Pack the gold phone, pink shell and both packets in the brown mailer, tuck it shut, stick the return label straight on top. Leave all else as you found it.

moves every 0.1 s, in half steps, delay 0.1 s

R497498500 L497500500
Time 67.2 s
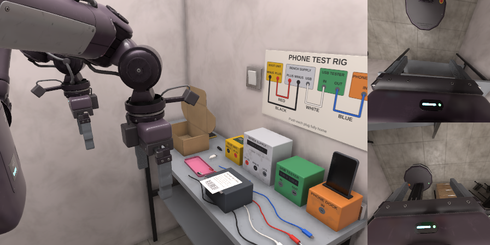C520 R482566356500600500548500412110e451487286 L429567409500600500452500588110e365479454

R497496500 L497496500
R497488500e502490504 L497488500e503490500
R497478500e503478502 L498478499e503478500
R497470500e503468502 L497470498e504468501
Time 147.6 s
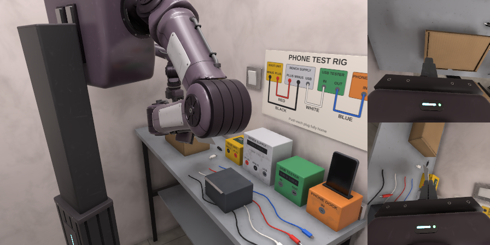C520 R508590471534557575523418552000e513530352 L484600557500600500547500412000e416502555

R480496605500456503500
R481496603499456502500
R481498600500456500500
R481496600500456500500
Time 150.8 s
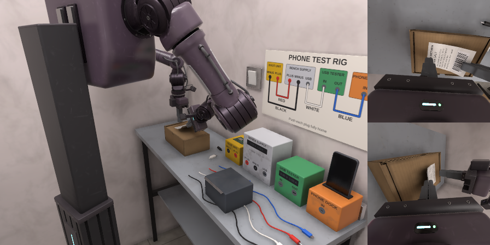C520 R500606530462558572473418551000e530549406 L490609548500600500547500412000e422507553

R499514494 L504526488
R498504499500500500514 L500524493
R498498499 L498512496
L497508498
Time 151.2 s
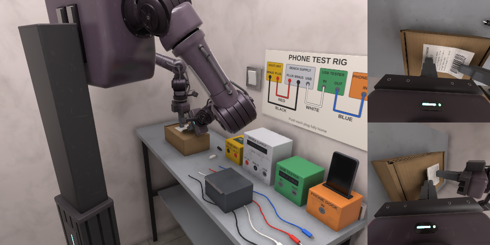C520 R500609529462558572473418551000e529549405 L491614546500600501547501412000e426510551

hold
hold
R498498499
hold
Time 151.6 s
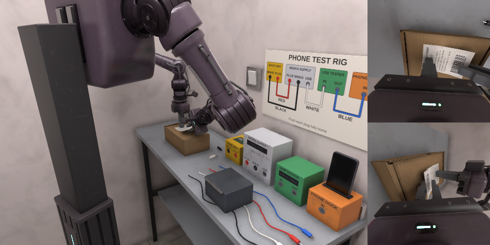C520 R500609529462558572473418551014e529549406 L491614546500600501547501412000e426510551

hold
hold
R506498485
R514496471499498502500
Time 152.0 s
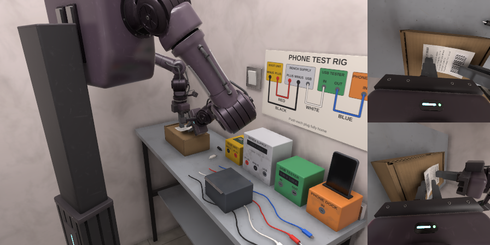C520 R500609529462558572473418551014e529549406 L491614546500600501547501412000e426510551

R521492461497498500500
R523484455492500497500 L498506496
R527472450484500491500 L502496491
R526460447477500488500 L506488482
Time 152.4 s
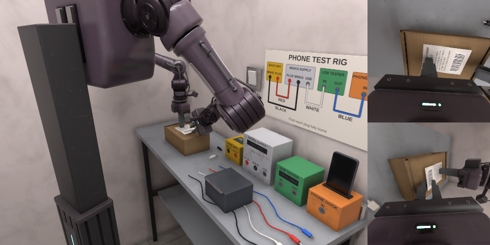C520 R505607519463562569471421555014e533546399 L491614546500600501547501412000e426510551

R525444452473500485500 L516486465
R520434455473498485500 L521494451
R515426466478500489500 L517508460
R511426478484500491500 L506516482
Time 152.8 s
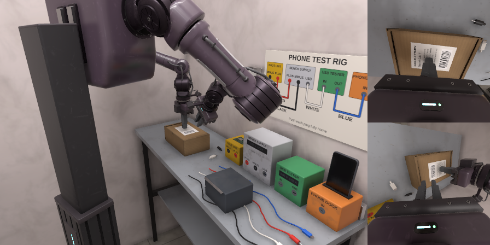C520 R510594510470577556464436568014e541539395 L495613538500600500547500412000e429511549

R507440488489498495500 L499512494
R502458494492500497500
R500480497
R500494500 L497506498
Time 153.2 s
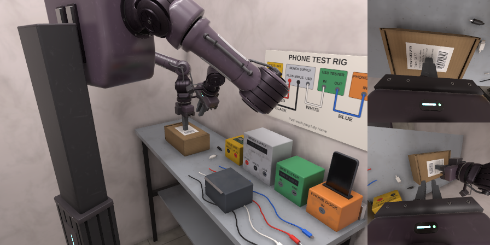C520 R512582507473582551462442572014e546535399 L496614537500600501547501412000e431512548

L500496493
L505488484
L515486466
L521494451
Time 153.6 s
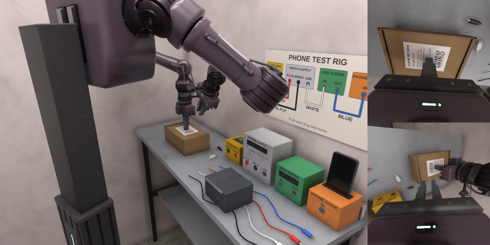C520 R512583507473582550462443572014e546535399 L497613535500600500547501412000e431512548

L517508460
L507516483
L501512496
L498508499
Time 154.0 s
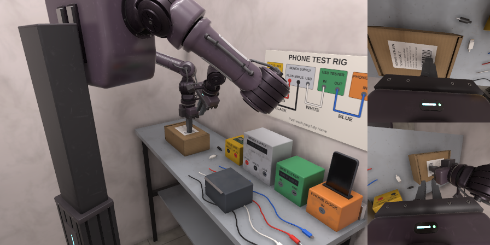C520 R512582507473582551462442572014e546534399 L500614528499600501547501412000e436513545

hold
hold
hold
L497488500
L495466504498500499540
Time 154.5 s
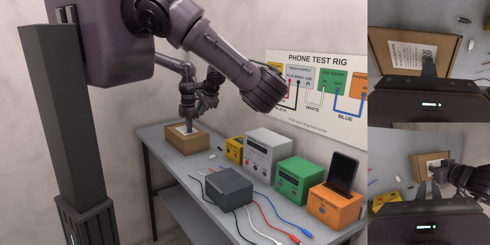C520 R512582507473582551462443572014e546534400 L500614528500600501547501412000e436513545

L483444517500500500540
R494496498500500500540 L469434529500502500540
R494498498500500500540 L460430540500500500540e465442531
R496498499501500498540 L454432546500500500540e460436530
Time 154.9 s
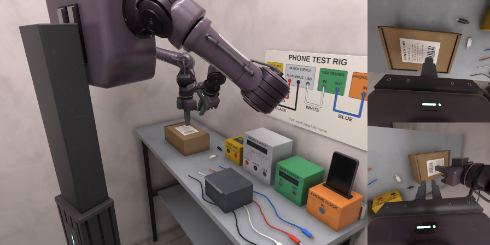C520 R512582507472582550462442572014e546534399 L498604532500600501547500412000e431508550

R498500499500500500540 L457438545500500500540e458448524
R498500499500500500540 L462446539499500502540e465452517
R498498499500500500532 L472458531499500502535e475460511
L480472520e488468506
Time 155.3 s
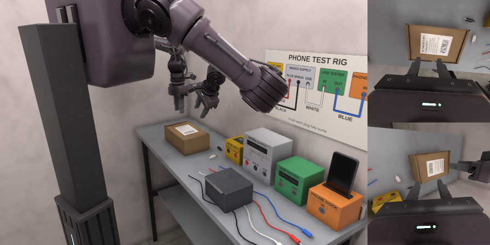C520 R512582507473582551462442572053e546534399 L489590541500600500547500412049e421495555

L490484507
hold
hold
L498500499
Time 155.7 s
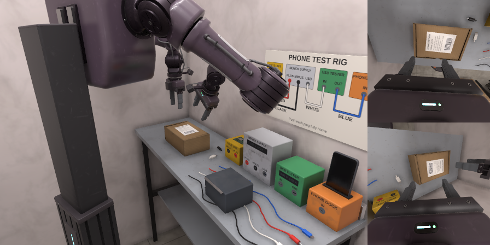C520 R512582507472582550462442572070e546535399 L486586544500600500547500412070e418491556

hold
R498500499
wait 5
R497498498
hold
R497498498
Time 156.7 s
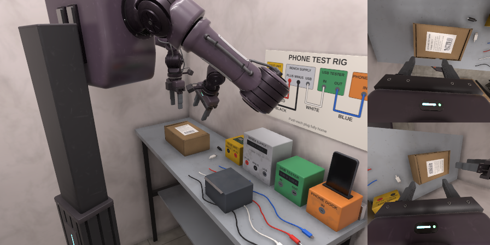C520 R512582507472582551462442572070e546535399 L486586544499600500547500412070e419491556

hold
hold
hold
hold
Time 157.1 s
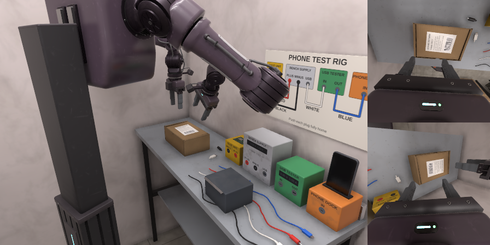C520 R511582507472582550462442572070e546535399 L486586544499600500547500412070e419491556

hold
hold
hold
hold
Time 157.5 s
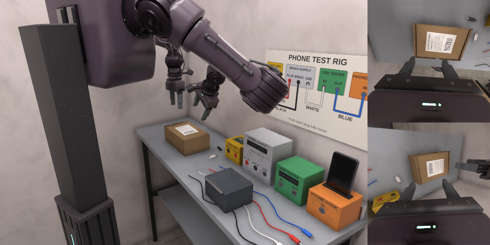C520 R511582507472582550462442572070e546535399 L486586544499600500547500412070e419491556

done
